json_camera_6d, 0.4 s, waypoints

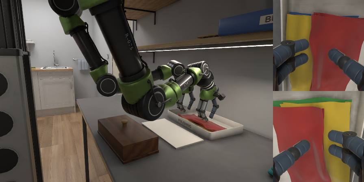R 338 121 799, 6 97 24, -90 16 -41, 25, tips 0 -20 144, 12 22 146, -12 21 146. L 272 93 930, 6 97 23, 89 -16 42, 27, tips 0 22 145, 12 -22 146, -12 -22 146. Base. Camera 1147, 1 -98 -20
{"right": {"position": [0.338, 0.121, 0.799], "rotation": [0.431, 0.187, -0.883, -0.900, 0.159, -0.406], "gripper": 0.025, "thumb": [0.000, -0.020, 0.144], "index": [0.012, 0.022, 0.146], "middle": [-0.012, 0.021, 0.146]}, "left": {"position": [0.272, 0.093, 0.930], "rotation": [-0.443, -0.178, 0.879, 0.894, -0.156, 0.419], "gripper": 0.027, "thumb": [0.000, 0.022, 0.145], "index": [0.012, -0.022, 0.146], "middle": [-0.012, -0.022, 0.146]}, "base": [0.000, 0.000, 0.000]}

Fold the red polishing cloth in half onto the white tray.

{"right": {"position": [0.348, 0.147, 0.783], "rotation": [0.424, 0.182, -0.887, -0.905, 0.099, -0.413], "gripper": 0.027, "thumb": [0.000, -0.023, 0.145], "index": [0.012, 0.022, 0.146], "middle": [-0.012, 0.022, 0.146]}, "left": {"position": [0.257, 0.110, 0.956], "rotation": [-0.448, -0.180, 0.876, 0.894, -0.108, 0.435], "gripper": 0.028, "thumb": [0.000, 0.023, 0.145], "index": [0.012, -0.023, 0.146], "middle": [-0.012, -0.023, 0.146]}, "base": [0.000, 0.000, 0.000]}
